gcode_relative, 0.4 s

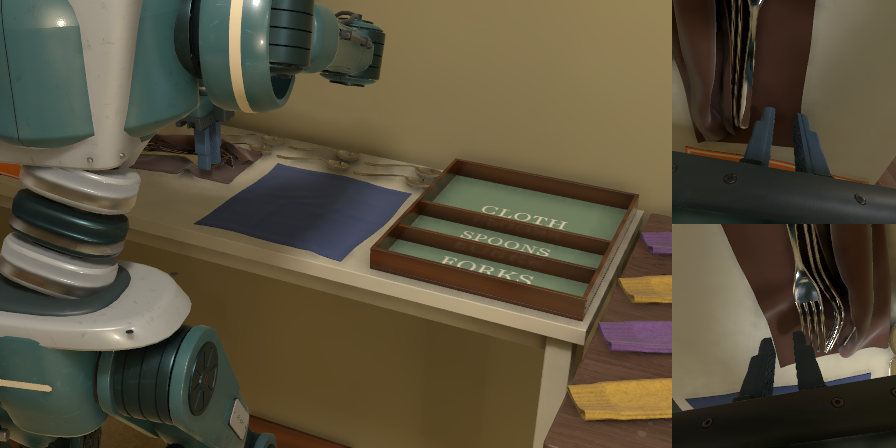R 480 -13 33, 0 -1 -100, 97 -25 0, 20. L 504 134 32, -1 0 -100, -97 26 1, 20. Base. Camera -992 -493 719, 87 16 -46, 18 -98 1

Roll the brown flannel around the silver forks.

T1 G91 G1 X-1.1 Y-1.3 Z-18.1 A0.0 B0.0 C0.0 S13.5
T2 G91 G1 X-0.9 Y-0.2 Z-18.1 A0.1 B0.0 C0.2 S13.9
